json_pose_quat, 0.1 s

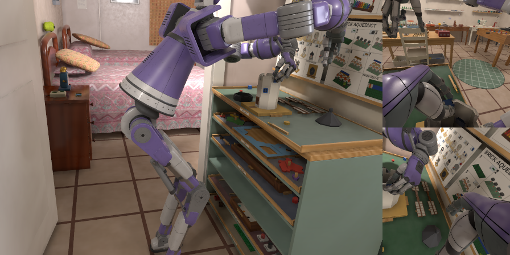R 530 -251 1084, 0 0 -100, 70 71 0, 96, tips 15 -10 124, 23 105 125, 7 105 126, -10 40 66. L 449 -45 978, -58 -4 -82, -5 100 -1, 11, tips 16 -33 125, 24 -59 126, 6 -59 126, -10 -43 56. Base. Camera -337 -1264 1235, 29 89 -35, 96 -29 5
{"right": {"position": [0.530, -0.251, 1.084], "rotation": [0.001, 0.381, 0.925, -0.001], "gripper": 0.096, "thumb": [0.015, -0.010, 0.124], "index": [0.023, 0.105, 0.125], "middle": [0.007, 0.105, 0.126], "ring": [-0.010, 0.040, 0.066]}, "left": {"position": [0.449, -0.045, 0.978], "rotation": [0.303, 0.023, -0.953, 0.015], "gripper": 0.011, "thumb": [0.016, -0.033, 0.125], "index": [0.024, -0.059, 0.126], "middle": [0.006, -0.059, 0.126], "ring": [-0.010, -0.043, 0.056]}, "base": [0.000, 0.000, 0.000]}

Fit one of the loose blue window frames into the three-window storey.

{"right": {"rotation": [0.000, 0.381, 0.925, -0.002]}, "left": {"thumb": [0.016, -0.032, 0.125], "index": [0.024, -0.060, 0.126], "middle": [0.006, -0.060, 0.126]}}
